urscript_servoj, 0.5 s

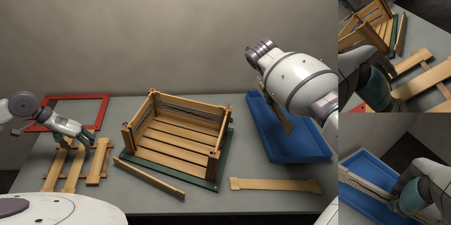R joints 140 35 -102 74 66 -96 99, 938 -314 173, -2 1 -100, 44 -90 -1, 3, tips 21 45 153, 30 68 155, 6 69 154. L joints -16 87 51 124 112 -61 -44, 529 373 68, 0 0 -100, -35 93 0, 57, tips 22 -19 153, 30 -97 154, 6 -97 155. Torso joints 284. Base. Camera 191 -175 764, 65 28 -71, 36 -93 -3
servoj([2.4349, 0.6187, -1.7872, 1.2919, 1.1571, -1.6783, 1.7354]) # right
rq_move(249) # right
set_thumb([0.021, 0.045, 0.153]) # right
set_index([0.030, 0.068, 0.155]) # right
set_middle([0.006, 0.069, 0.154]) # right
servoj([-0.2815, 1.5162, 0.8833, 2.1678, 1.9588, -1.0700, -0.7659]) # left
rq_move(132) # left
set_thumb([0.022, -0.019, 0.153]) # left
set_index([0.030, -0.097, 0.154]) # left
set_middle([0.006, -0.097, 0.155]) # left
set_torso([0.284])
set_base([0.000, 0.000, 0.0000])

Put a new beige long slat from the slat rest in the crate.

servoj([2.3352, 0.5808, -1.8126, 1.1689, 1.1158, -1.6071, 1.7949]) # right
rq_move(254) # right
set_thumb([0.023, 0.063, 0.147]) # right
set_index([0.029, 0.055, 0.150]) # right
set_middle([0.006, 0.063, 0.152]) # right
servoj([-0.2827, 1.5147, 0.8822, 2.1679, 1.9587, -1.0692, -0.7676]) # left
rq_move(131) # left
set_thumb([0.021, -0.018, 0.153]) # left
set_index([0.030, -0.097, 0.155]) # left
set_middle([0.006, -0.096, 0.154]) # left
set_base([0.000, 0.000, 0.0001])
